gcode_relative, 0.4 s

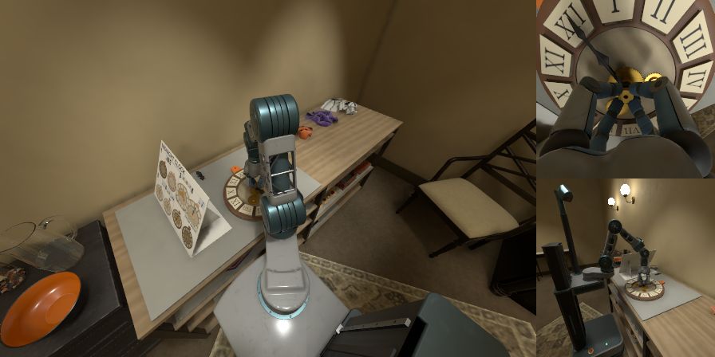R 468 -218 895, 0 0 -100, -99 -14 0, 19, tips 0 -19 156, 20 0 157, 0 19 157, -18 0 156. Base. Head -41 48. Camera -1 112 1566, 51 -44 -74, -65 -76 0

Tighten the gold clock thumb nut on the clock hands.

G91 G1 X-0.1 Y0.6 Z0.0 A0.1 B0.1 C-19.6 S4.1
M100 (index) -2.2 0.0 -1.6
M100 (middle) 0.0 -2.9 -2.3
M100 (ring) 2.9 0.0 -1.0
